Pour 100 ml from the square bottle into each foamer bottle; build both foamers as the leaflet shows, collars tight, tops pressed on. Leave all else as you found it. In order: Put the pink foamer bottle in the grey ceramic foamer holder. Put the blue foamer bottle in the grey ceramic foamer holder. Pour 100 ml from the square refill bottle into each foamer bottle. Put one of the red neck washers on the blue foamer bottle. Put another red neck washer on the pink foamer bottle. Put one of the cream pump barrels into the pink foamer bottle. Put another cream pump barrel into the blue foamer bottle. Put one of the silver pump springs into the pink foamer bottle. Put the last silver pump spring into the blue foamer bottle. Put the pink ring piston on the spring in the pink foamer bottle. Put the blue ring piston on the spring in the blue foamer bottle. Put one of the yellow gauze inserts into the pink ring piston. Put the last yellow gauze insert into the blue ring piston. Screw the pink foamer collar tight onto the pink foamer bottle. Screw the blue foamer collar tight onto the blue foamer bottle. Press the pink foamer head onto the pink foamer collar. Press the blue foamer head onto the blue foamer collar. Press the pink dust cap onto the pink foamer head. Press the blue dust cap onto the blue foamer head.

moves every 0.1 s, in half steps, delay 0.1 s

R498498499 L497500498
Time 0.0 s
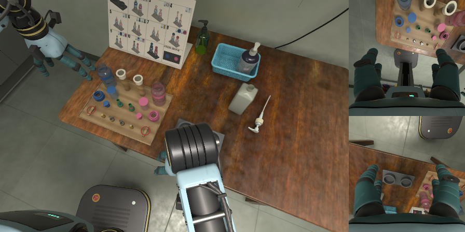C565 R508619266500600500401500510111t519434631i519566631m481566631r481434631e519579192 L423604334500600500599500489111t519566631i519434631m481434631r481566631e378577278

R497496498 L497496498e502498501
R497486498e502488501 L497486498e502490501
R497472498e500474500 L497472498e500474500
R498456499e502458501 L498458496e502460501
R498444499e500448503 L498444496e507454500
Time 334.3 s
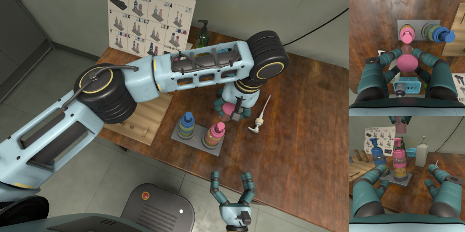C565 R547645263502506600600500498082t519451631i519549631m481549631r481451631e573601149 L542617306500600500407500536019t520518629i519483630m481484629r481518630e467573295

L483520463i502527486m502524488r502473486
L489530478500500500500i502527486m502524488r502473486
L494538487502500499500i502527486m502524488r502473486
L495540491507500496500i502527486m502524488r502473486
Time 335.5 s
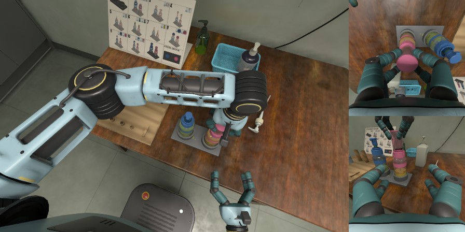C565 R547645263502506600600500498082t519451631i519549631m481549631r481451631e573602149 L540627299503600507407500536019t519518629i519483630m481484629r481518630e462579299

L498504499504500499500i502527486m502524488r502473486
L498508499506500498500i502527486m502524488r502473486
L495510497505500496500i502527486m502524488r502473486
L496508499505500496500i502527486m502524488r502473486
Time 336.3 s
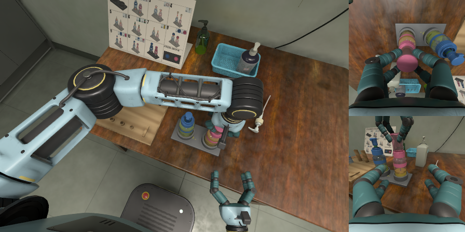C565 R547645263502506600600500498082t519451631i519549631m481549631r481451631e573602149 L540630300504599510407500536019t519518629i519483630m481484629r481518630e461580299

L502500508483500507500i502527486m502524488r502473486
L500502506483500507500i502527486m502524488r502473486
L499506502i502527486m502524488r502473486
L496508501i502527486m502524488r502473486
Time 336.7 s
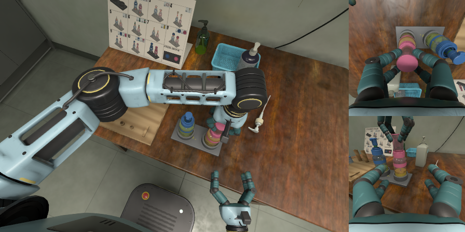C565 R547645263502506600600500498082t519451631i519549631m481549631r481451631e573602149 L540630301500600501407500536019t519518629i519483630m481484629r481518630e464581297

L498508499i502527486m502524488r502473486
L498510499i502527486m502524488r502473486
L498510499i502527486m502524488r502473486
L498512499i502527486m502524488r502473486
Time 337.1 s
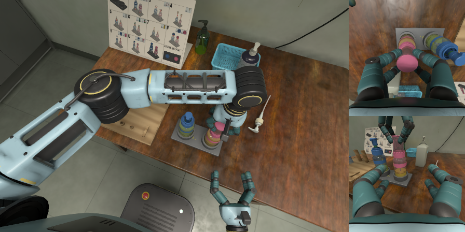C565 R547645263502506600600500498082t519451631i519549631m481549631r481451631e573602149 L540631301500600500407500536019t519518629i519483630m481484629r481518630e464581297

L498500501i502527486m502524488r502473486
L498498501i502527486m502524488r502473486
Li502527486m502524488r502473486
Li502527486m502524488r502473486
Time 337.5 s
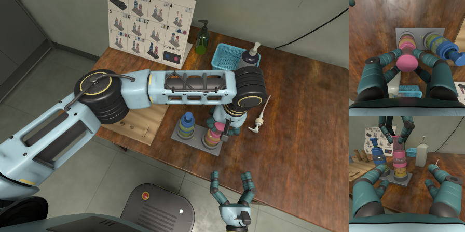C565 R547645263502506600600500498082t519451631i519549631m481549631r481451631e573602149 L540631301500600500407500536019t519518629i519483630m481484629r481518630e464581297

Li502527486m502524488r502473486
Li502527486m502524488r502473486
Li502527486m502524488r502473486
Lt499488495i502522489m502520491r502478489
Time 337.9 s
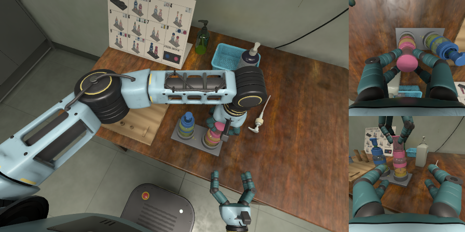C565 R547645263502506600600500498082t519451631i519549631m481549631r481451631e573602149 L540631301500600500407500536019t519518629i519483630m481484629r481518630e464581297

Lt500495499i501509497m501508498r501491497
Lt500501500i500499500m500499500r500501500
Lt500503500i500497500m500497500r500503500
Lt500504500i500496500m500496500r500504500
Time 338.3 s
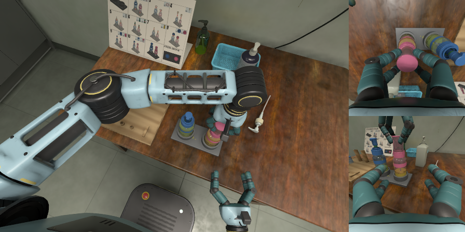C565 R547645263502506600600500498082t519451631i519549631m481549631r481451631e573602149 L540631301500600500407500536022t519520630i519481630m481482630r481520630e464581297

hold
Lt500502500i500497500
hold
L497496497i500497500m500497500r500501500
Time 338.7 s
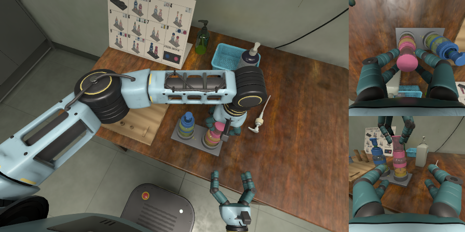C565 R547645263502506600600500498082t519451631i519549631m481549631r481451631e573602149 L540631301500600500407500536029t519524630i519478630m481479630r481523630e464581297

L497476497t500502501i500497501m500496501r500502501
L496452499i500497501m500496501r500503501
L483424507t500502501m500497501r500503501
L465412515t500502500i500498500m500497500r500503500
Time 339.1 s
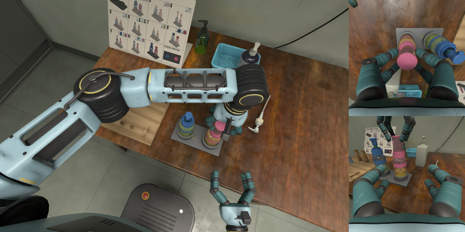C565 R547645263502506600600500498082t519451631i519549631m481549631r481451631e573602149 L540627301500600500407500536034t519525631i519475631m481475631r481525631e463578297

L432434531t500502500i500498500r500502500
L405472546i500498500m500498500
L385508556e396514548
L378526560t500501500m500499500r500501500e388518543
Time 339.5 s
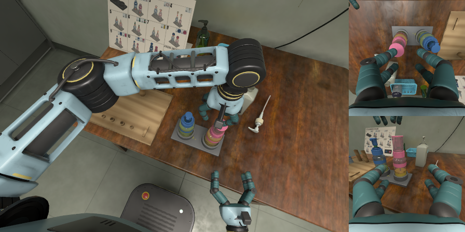C565 R547645263502506600600500498082t519451631i519549631m481549631r481451631e573602149 L529617306501600501407501536038t519527631i519473631m481473631r481527631e451577304

L376532561i500499500m500499500
L378534558m500499500r500501500
L378534558m500499500
L376536559t500501500i500499500m500499500r500501500
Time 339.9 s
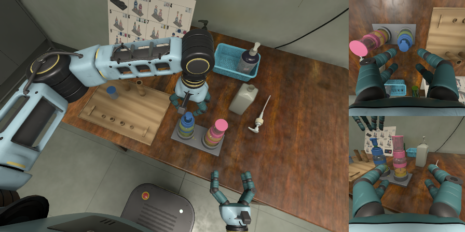C565 R547645263501506600600500499082t519451631i519549631m481549631r481451631e573602149 L509622317501600500407501536040t519528631i519472631m481472631r481528631e430581309

L376536561
L376534561i500499500m500499500r500501500
L378534560e399504485
L380534558t500501500i500499500m500499500r500501500
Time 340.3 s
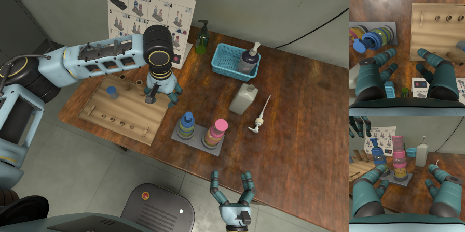C565 R547645263501506600600500499082t519451631i519549631m481549631r481451631e573602149 L488628327501600500407501536041t519529631i519471631m481471631r481529631e412584308

L380534558
L380534558i500499500m500499500r500501500
L380532559
L380532559t500501500i500499500m500499500r500501500
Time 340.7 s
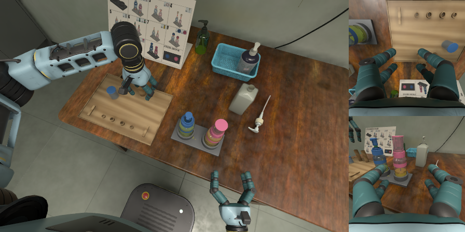C565 R547645263502506600600500498082t519451631i519549631m481549631r481451631e573601149 L467634337501600500407501536042t519530631i519471631m481471631r481529631e397584303

L380532559
L380532558i500499500m500499500r500501500
L383536556
L389540553
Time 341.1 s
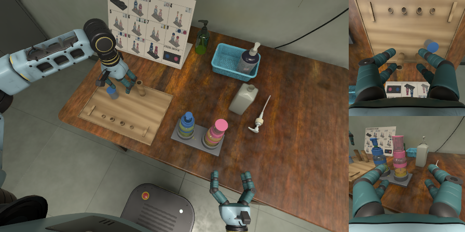C565 R547645263502506600600500498082t519451631i519549631m481549631r481451631e573601149 L447640347501600500407501536044t519530631i519470631m481470631r481530631e387585297

L409550544
L434560531
L463564517e499510498
L485560507
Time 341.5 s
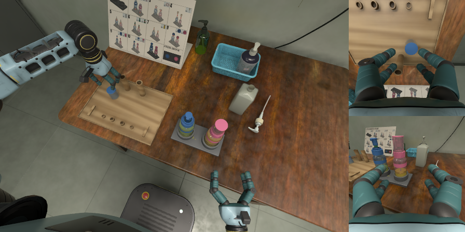C565 R547645264502507600600500498082t519451631i519549631m481549631r481451631e573601149 L432649355501600499407501536044t519530631i519470631m481470631r481530631e384587295

L496540501
hold
hold
hold
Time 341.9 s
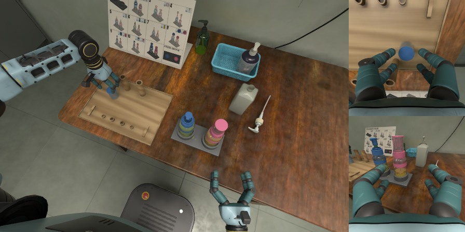C565 R547645264502507600600500498082t519451631i519549631m481549631r481451631e573601149 L431656355500600500407500536044t519530631i519470631m481470631r481530631e385587295

hold
hold
hold
hold
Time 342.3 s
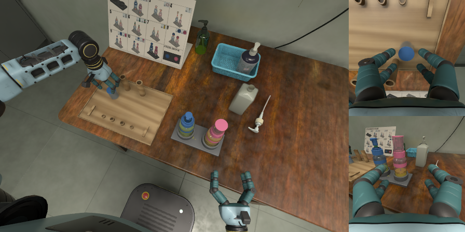C565 R547645264502507600600500498082t519451631i519549631m481549631r481451631e573602149 L431656355500600500407500536044t519530631i519470631m481470631r481530631e385587295

hold
L503500497
hold
hold
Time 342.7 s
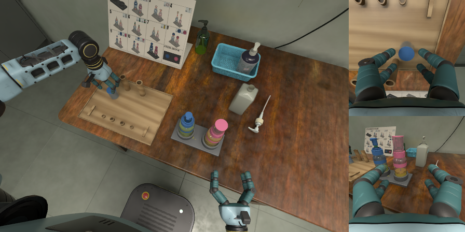C565 R547645264502507600600500498082t519451631i519549631m481549631r481451631e573602149 L431656355500600500407500536044t519530631i519470631m481470631r481530631e385587295

hold
hold
L499512498t500498500i500503500m500504500r500497500
L501524498t500494500i500509499m500510499r500491499
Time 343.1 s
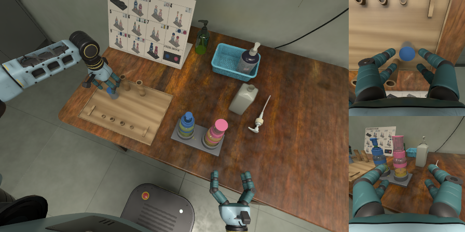C565 R547645264502507600600500498082t519451631i519549631m481549631r481451631e573602149 L431656355500600500407500536044t519530631i519470631m481470631r481530631e385588295

L501536498t500497500i500505499m500505499r500495499
L501538498t500491498i500513497m500513497r500487497
L499538498t500501501i500498501m500497501r500502501
L499536498
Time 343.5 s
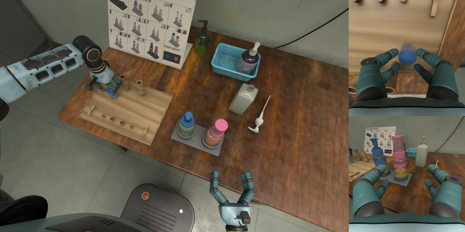C565 R547645264502507600600500498082t519451631i519549631m481549631r481451631e573602149 L431662355500600500407500536028t519523630i519479629m481479629r481521629e386590296

L499524498i500493502r500507502
hold
Lr500502500
Lt500494500i500506500m500505500r500494500
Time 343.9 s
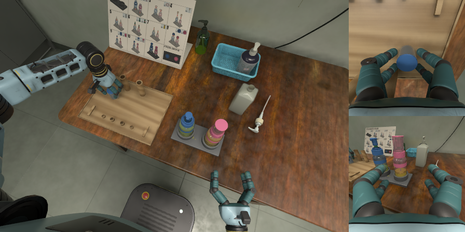C565 R547645264502507600600500498082t519451631i519549631m481549631r481451631e573602149 L431666355500600500407500536038t519527632i519473631m481473631r481527631e387591296

Li500511500m500511500r500489500
Lt500494500i500506500m500506500
Lt500494500i500506500m500506500r500495500
Lt500495498i500506498m500507498r500494498
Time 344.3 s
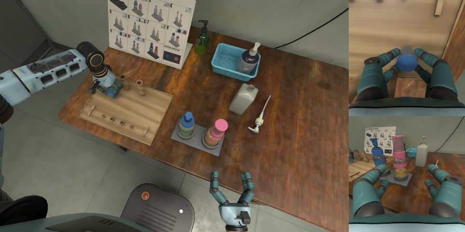C565 R547645264502507600600500498082t519451631i519549631m481549631r481451631e573602149 L431666355500600500407500536025t519521632i519480632m481480632r481520632e387591296

Lt499488495i500519492m500519492r500482492
L501496498t499486494i500523490m500523490r500478490
L501474498
L503448497i500522491r500479491
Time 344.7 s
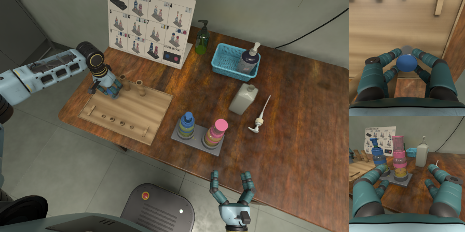C565 R547645264502507600600500498082t519451631i519549631m481549631r481451631e573602149 L431666355500600500407500536020t519518630i519482631m481482631r481518630e387591296

L513418494
L529402487t500487495i500524490m500523490r500478490
L561408473t500485494i500526488m500526488r500475488
L591424462t500483493i500529486m500528486r500472486e525484520
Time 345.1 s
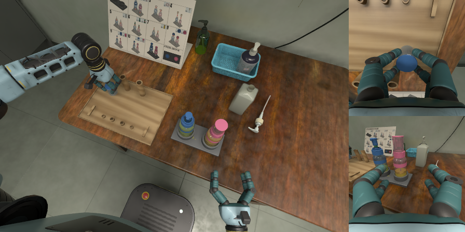C565 R547645264502506600600500498082t519451631i519549631m481549631r481451631e573602149 L434652354500600500407500536019t519518630i519482631m481483631r481518630e385587296

L611440454t499482492i500530484m500529485r500470485e540488528
L619446451e552492532
L618448449e558494533
L618448449e564492533
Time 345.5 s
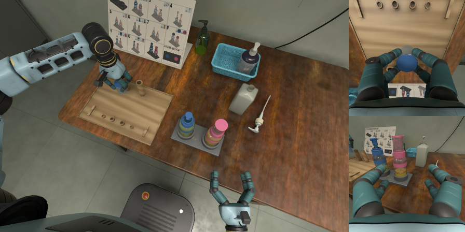C565 R547645264502506600600500498082t519451631i519549631m481549631r481451631e573602149 L452642347500600500407500536018t520517630i519482631m481484630r481517630e393585301

L618448449t499485494i500527487m500525487r500474487
L618446449t499489496i500521491m500519491r500480491
L618448449t499487495i500524489m500522489r500476489
L616448450t499488496i500523490m500521491r500478491
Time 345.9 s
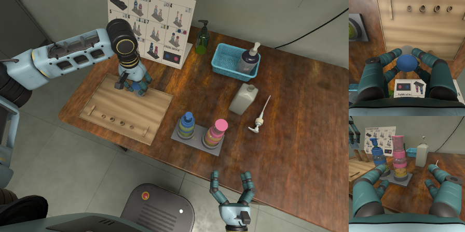C565 R547645264502506600600500498082t519451631i519549631m481549631r481451631e573602149 L473633339500600500407500536019t520518630i519482631m481483630r481518630e406584306

L616448450i500522490m500520491r500479491
L616448450
L616448450e605472508
L616448450t499487495i500523489m500521490r500477489
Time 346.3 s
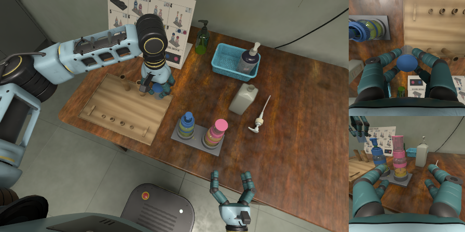C565 R547645263502506600600500498082t519451631i519549631m481549631r481451631e573602149 L493624331500600500407500536019t520518630i519482631m481484630r481518631e423581309

L613450451
L605454453t499485494i500526487m500524488r500474487
L583474462t499483493i500529485m500527486r500471485
L557494474t499482492i500530484m500528485r500470484
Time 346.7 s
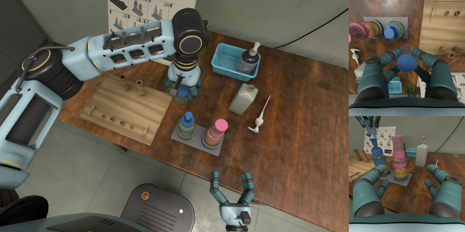C565 R547645263502506600600500498082t519451631i519549631m481549631r481451631e573601149 L513616323499600500407499536019t520518630i519482630m481484630r481518630e441576308

L529506485
Lt498485494i501526487m501524488r501474487
Lt498489496i501521490m501519491r501480491
Lm501519491r501479491
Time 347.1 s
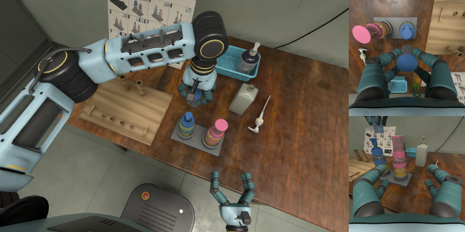C565 R547645263502506600600500498082t519451631i519549631m481549631r481451631e573601149 L518616320500600500407500536019t520517630i519482630m481484630r481517630e444576307

Li501522490m501519491r501479491
Li501522490m501520491r501479491
hold
hold
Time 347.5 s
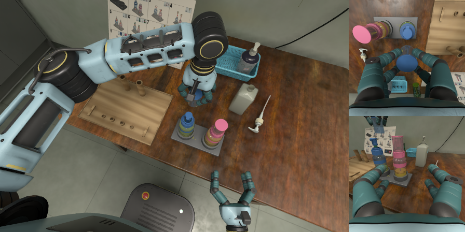C565 R547645263502506600600500498082t519451631i519549631m481549631r481451631e573601149 L518616320500600500407500536019t519518630i519482630m481483630r481518630e444576307

hold
hold
L494500500
hold
